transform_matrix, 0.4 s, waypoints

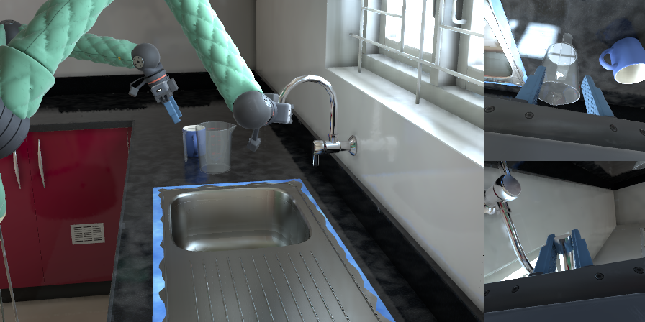R 695 -575 1120, 93 25 -26, -26 97 0, 23. L 791 -113 1029, 26 -33 -91, 79 62 0, 56. Camera -611 -1455 1503, 75 58 -31, 61 -79 -2
right matrix: -0.252 -0.256 0.933 0.695 -0.066 0.967 0.247 -0.575 -0.965 0.001 -0.260 1.120; gripper: 0.023
left matrix: -0.562 0.786 0.259 0.791 0.713 0.618 -0.329 -0.113 -0.419 -0.001 -0.908 1.029; gripper: 0.056

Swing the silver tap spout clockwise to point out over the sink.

right matrix: -0.251 -0.261 0.932 0.710 -0.067 0.965 0.253 -0.558 -0.966 0.001 -0.260 1.120; gripper: 0.020
left matrix: -0.561 0.786 0.259 0.791 0.714 0.618 -0.330 -0.113 -0.419 0.000 -0.908 1.029
